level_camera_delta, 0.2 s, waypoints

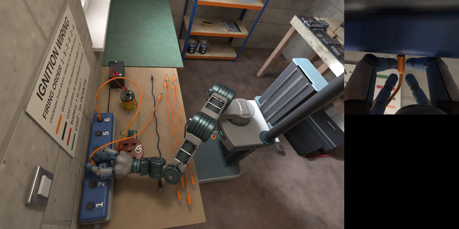R -224 736 223, -100 4 5, -7 -69 -72, 30, tips 0 -25 157, 25 0 157, 0 25 157, -25 0 157. Base. Camera 1715, 11 83 55, 99 -14 0

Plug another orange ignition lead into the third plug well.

R500498501499500493501t500500500i501500500m500500501r500500501 B500500500
